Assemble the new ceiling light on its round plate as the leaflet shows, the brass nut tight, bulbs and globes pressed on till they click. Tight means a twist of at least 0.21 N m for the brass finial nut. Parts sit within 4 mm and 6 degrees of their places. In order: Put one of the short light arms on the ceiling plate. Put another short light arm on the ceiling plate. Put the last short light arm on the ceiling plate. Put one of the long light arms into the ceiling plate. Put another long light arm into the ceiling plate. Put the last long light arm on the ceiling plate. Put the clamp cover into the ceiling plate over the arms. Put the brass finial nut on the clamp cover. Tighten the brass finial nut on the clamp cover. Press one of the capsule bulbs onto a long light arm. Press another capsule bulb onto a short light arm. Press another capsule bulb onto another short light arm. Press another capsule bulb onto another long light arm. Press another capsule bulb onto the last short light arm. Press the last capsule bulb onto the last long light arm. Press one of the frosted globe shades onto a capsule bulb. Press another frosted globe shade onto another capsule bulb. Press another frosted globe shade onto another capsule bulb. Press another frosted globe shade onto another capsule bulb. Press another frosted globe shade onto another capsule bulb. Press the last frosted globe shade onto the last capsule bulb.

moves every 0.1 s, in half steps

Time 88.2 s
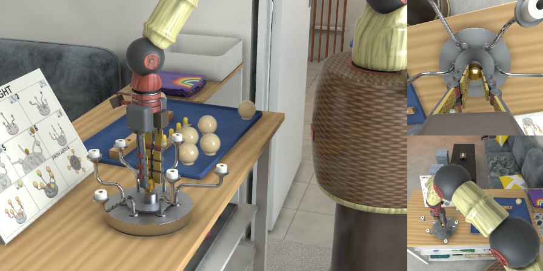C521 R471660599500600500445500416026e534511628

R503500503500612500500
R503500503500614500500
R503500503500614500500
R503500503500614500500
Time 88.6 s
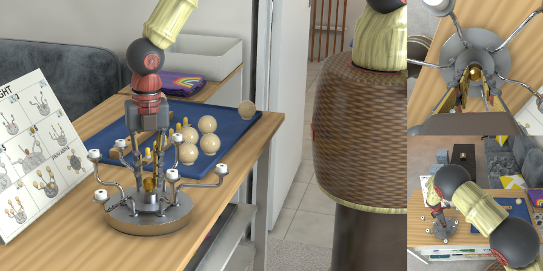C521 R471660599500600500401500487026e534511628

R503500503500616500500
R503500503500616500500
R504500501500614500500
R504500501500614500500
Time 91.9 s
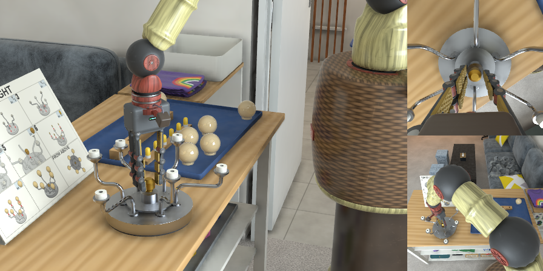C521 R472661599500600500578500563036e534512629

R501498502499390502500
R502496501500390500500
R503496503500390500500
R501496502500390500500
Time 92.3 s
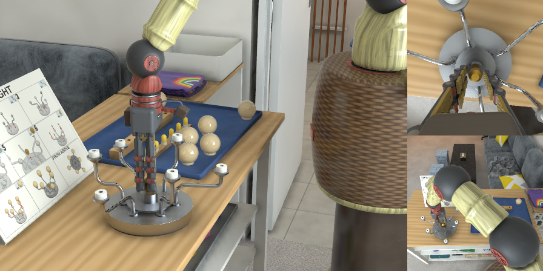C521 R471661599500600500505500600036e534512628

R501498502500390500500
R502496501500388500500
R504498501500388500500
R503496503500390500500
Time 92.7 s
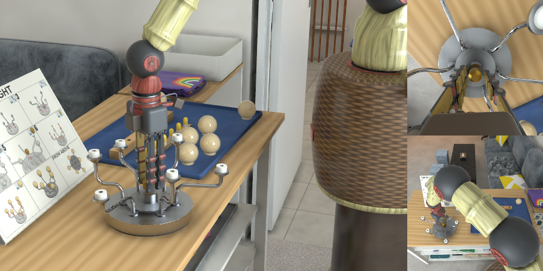C521 R471662599500600500429500571036e534512628

R503498503500390500500
R501496502500390500500
R502498501500390500500
R502496501498390499500
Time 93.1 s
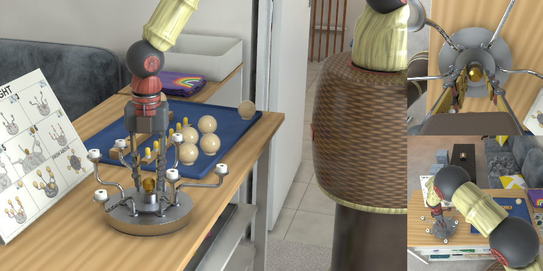C521 R471662599500600500400500495036e534513628

R503496503498390499500
R501496502499390502500
R501498502499390502500
R504498501500390500500
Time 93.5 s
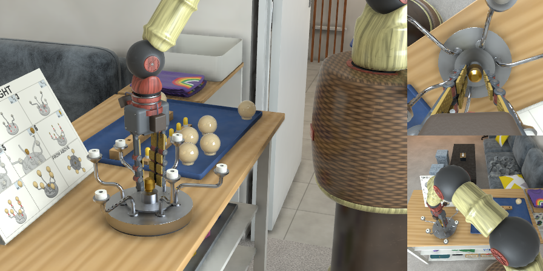C521 R471662599500600500436500423036e534513628

R504496501500390500500
R502496501500390500500
R501496502500396500500
R503498503500436500500
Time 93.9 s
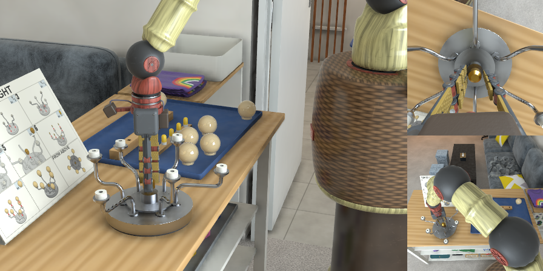C521 R471662599500600500513500401036e534513628

R503496503500478500500
hold
hold
R501496502498502501479
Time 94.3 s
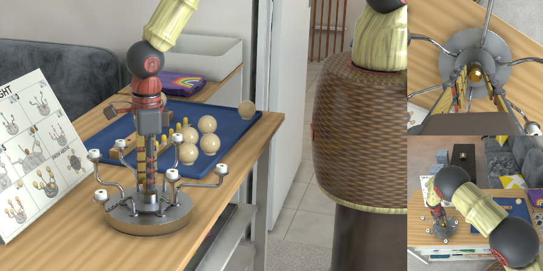C521 R471662599500600500522500403036e534513628

R501498502498504501500
R503496503500504500500
R504496501500510500500
R502496501500546500500
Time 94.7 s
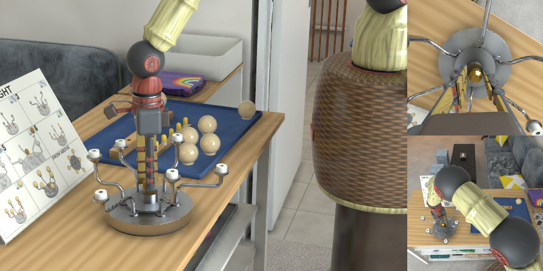C521 R471662599500600500518500402031e534512628

R502496501500588500500
R501496502500606500500
R501496502500610500500
R501496502500610500500
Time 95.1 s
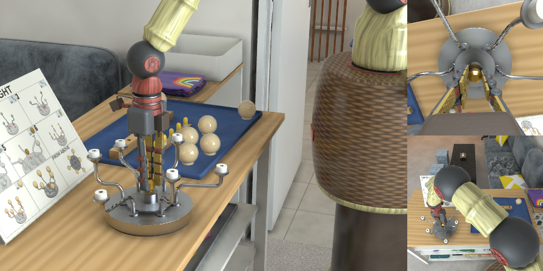C521 R471662599500600500448500415026e534513628

R501496502500610500500
R501496502500610500500
R503496503500612500500
R503496503500612500500
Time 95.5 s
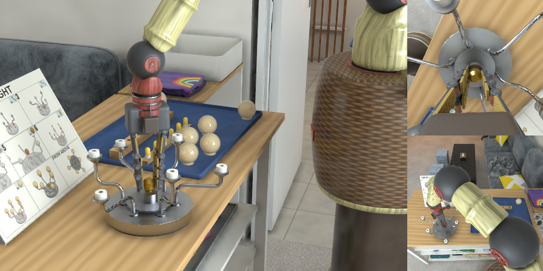C521 R471662599499600500402499482026e534513628

R503496503500610500500
R503496503500610500500
R503496503500610500500
R503496503500610500500
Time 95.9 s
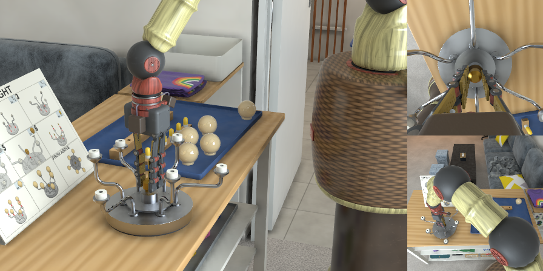C521 R471662599499600500420499560026e534513628

R503496503500610500500
R503496503500610500500
R503496503500610500500
R503496503500612500500
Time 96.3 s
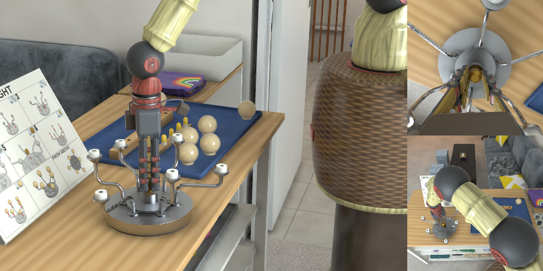C521 R471662599500600500491500600026e534513628

R503496503500612500500
R504496501500610500500
R504496501500610500500
R504496501500610500500
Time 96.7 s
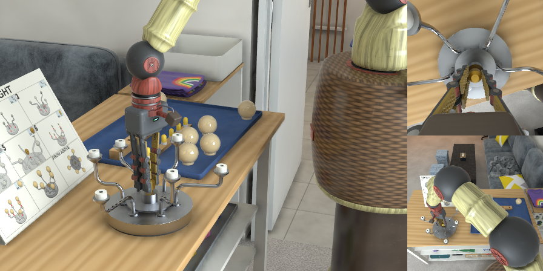C521 R471662599500600500568500573026e534513628

R504496501500610500500
R504496501500610500500
R504496501500610500500
R502496501500610500500
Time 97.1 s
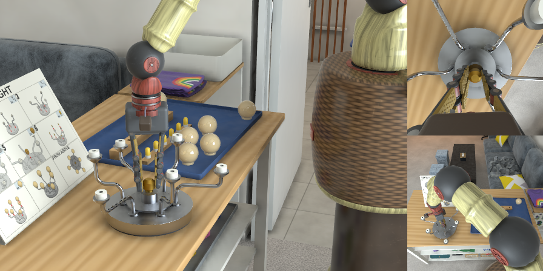C521 R471662599500600500600500499026e534513628

R502496501500610500500
R502496501500612500500
R502496501500604500500
R502496501500564500500
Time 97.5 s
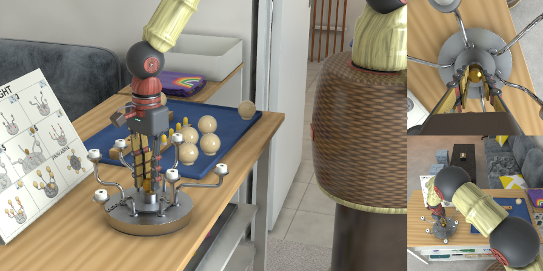C521 R471662599500600500568500427026e534513628

R501496502500522500500
hold
hold
R502496501500498500510
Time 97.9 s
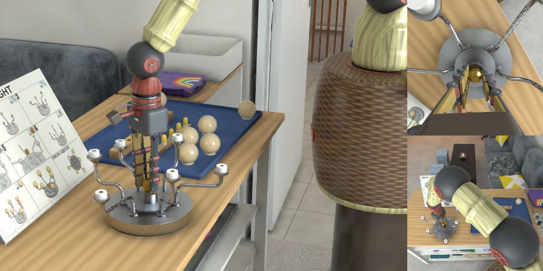C521 R471662599500600500560500420026e534513628

R502496501500488500500
R502496501499450502500
R501496502499410502500
R502496501500392500500
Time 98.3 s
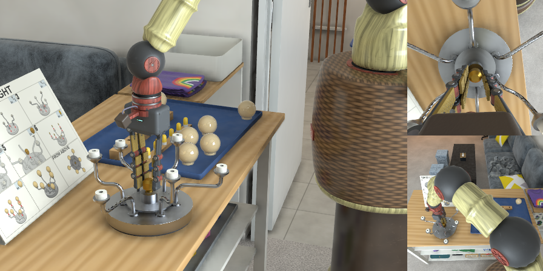C521 R471662599500600500590500456030e534513628

R504496501500390500500
R503496503500390500500
R503496505500390500500
R503496503500390500500
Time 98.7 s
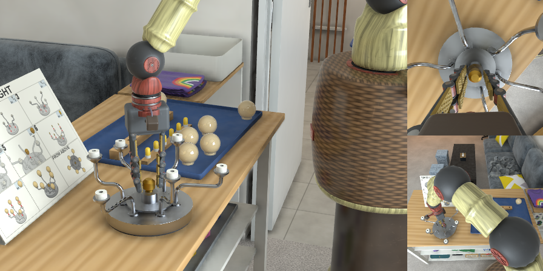C521 R471662599500600500593500537036e534513628

R503496503500390500500
R502496501500390500500
R502496501500390500500
R501496502500390500500
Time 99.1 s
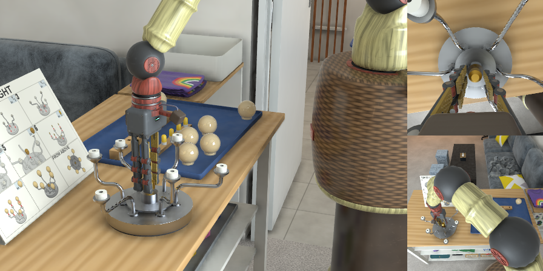C521 R471662599500600500535500594036e534513628

R503496503500390500500
R503496503500390500500
R501498502500390500500
R502496501500390500500
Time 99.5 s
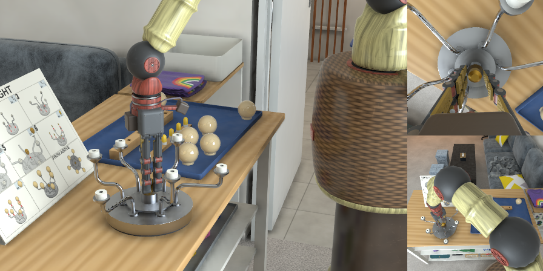C521 R471662599500600500455500589036e534513628

R502496501500390500500
R501496502500390500500
R503496503500390500500
R503496503498390499500
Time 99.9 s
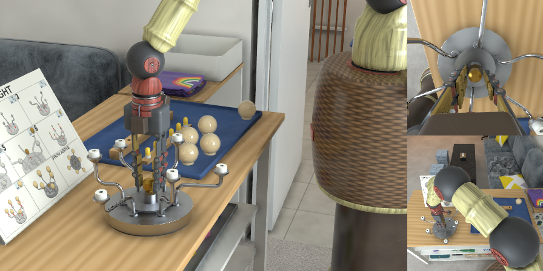C521 R471662599500600500404500526036e534513628

R502496501498390499500
R501496502500390500500
R501496502499390502500
R504498501499390502500
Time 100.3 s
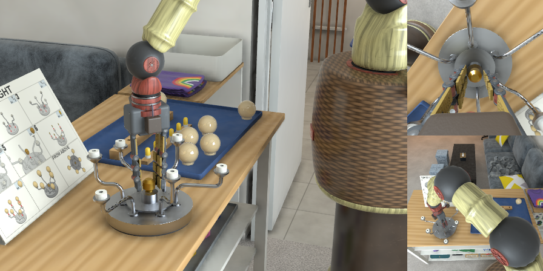C521 R471662599500600500416500446036e534513629

R504496501500390500500
R501496502500390500500
R501496502500390500500
R503496503500390500500
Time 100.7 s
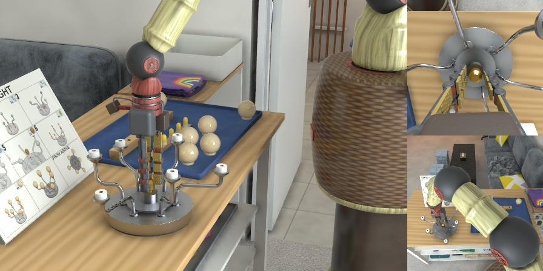C521 R471662599500600500483500401036e534513628

R502496501500396500500
R502496501499436502500
R504496501499478502500
R503496503
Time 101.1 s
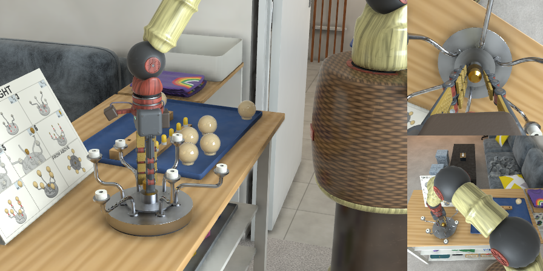C521 R472662599499600500522500403036e534513628

hold
hold
hold
R502496501500502500479
R504496501500504500500
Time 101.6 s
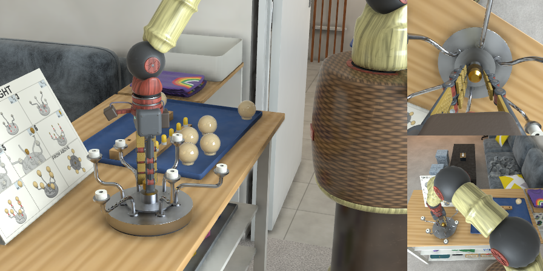C521 R471662599499600500521500402036e534513628

R503496503
R503496503498508499500
R501496502498546499500
R501496502500588500500
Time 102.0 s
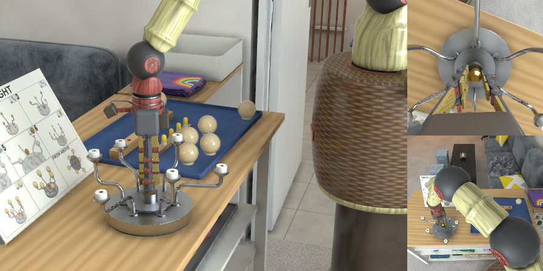C521 R471662599500600500497500400027e534513629

R501496502500608500500
R501496502500610500500
R503496503500610500500
R503496503500610500500
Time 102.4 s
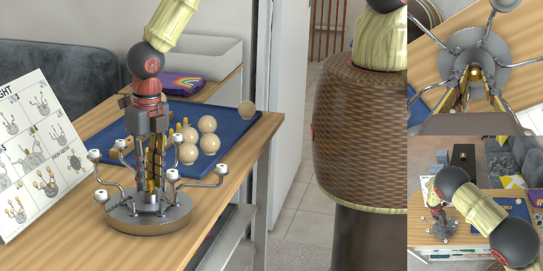C521 R471662599500600500424500435026e534513628

R503496503500610500500
R503496503500610500500
R503496503500610500500
R503496503500610500500
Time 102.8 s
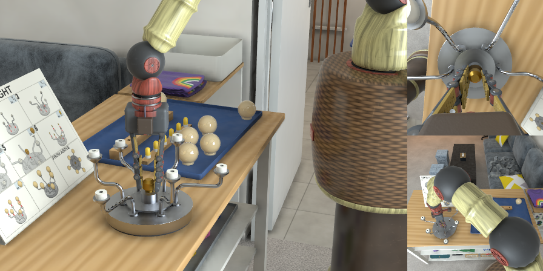C521 R471662599499600500401500512026e534513628

R503496503500610500500
R503496503500612500500
R503496503500612500500
R503496503500610500500
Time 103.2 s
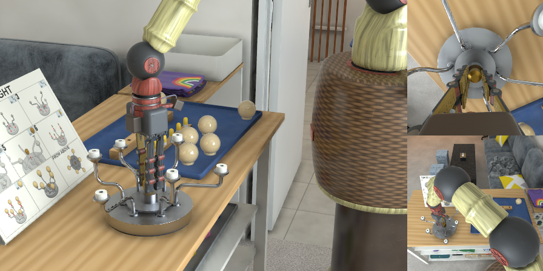C521 R471663599500600500443500582026e534513628

R503496503500610500500
R504496501500610500500
R504496501500610500500
R504496501500610500500
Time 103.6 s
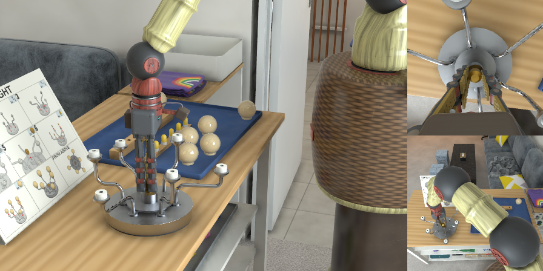C521 R471663599500600500522500597026e534513628

R504496501500610500500
R504496501500610500500
R504496501500610500500
R504496501500610500500
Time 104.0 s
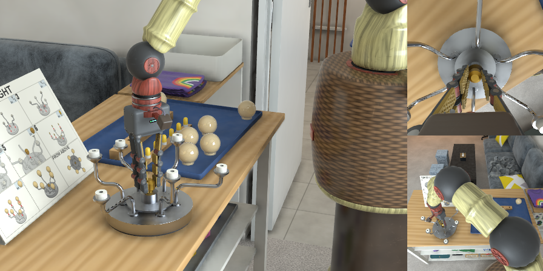C521 R471663599500600500587500549026e534513628

R502496501500610500500
R502496501500610500500
R502496501500612500500
R502496501500612500500
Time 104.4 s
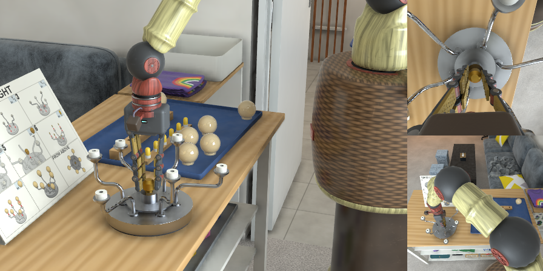C521 R471663599500600500595500468026e534513628

R501496502500610500500
R501496502500602500500
R501496502500564500500
hold
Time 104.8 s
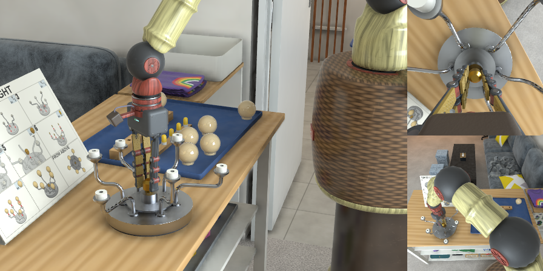C521 R471663599500600500561500421026e534513628

R501496502500504500500
hold
hold
R501496502500496500510
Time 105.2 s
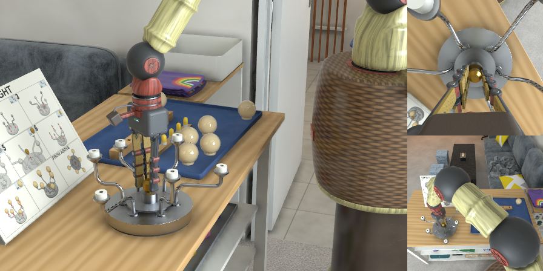C521 R471663599500600500561500420026e534513628

R501496502500488500500
R501496502500450500500
R501496502500410500500
R501496502500392500500
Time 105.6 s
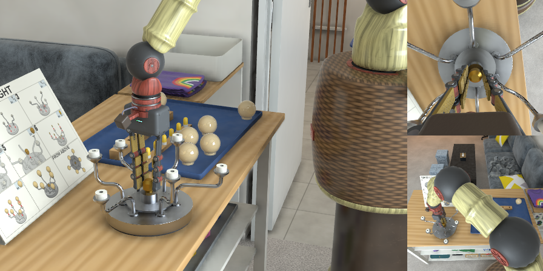C521 R471663599500600500590500456032e534513628

R503496503500390500500
R504496501500390500500
R504496501500390500500
R504496501500390500500
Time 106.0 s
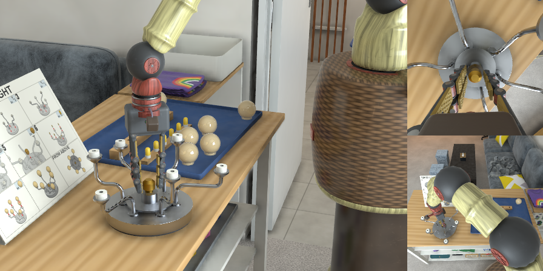C521 R471663599500600500593500537036e534513628

R503496503500390500500
R501496502500390500500
R501496502500390500500
R502496501500390500500
